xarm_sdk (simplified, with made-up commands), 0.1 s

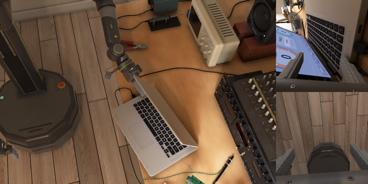R 597 25 162, 0 0 -100, 0 -100 0, 110. L 408 590 65, 83 38 -41, -43 -4 -90, 72. Camera 999 396 1124, -49 14 -86, 25 97 1
right.set_servo_cartesian([596.7, 25.5, 162.1, -179.9, 0.0, 0.0])
right.set_gripper_position(850)
left.set_servo_cartesian([408.2, 590.4, 65.1, -114.4, 7.6, -68.7])
left.set_gripper_position(557)

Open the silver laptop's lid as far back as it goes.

right.set_servo_cartesian([597.9, 27.0, 161.4, -180.1, 0.1, 0.0])
left.set_servo_cartesian([409.7, 600.0, 52.3, -115.8, -4.7, -64.5])
left.set_gripper_position(591)
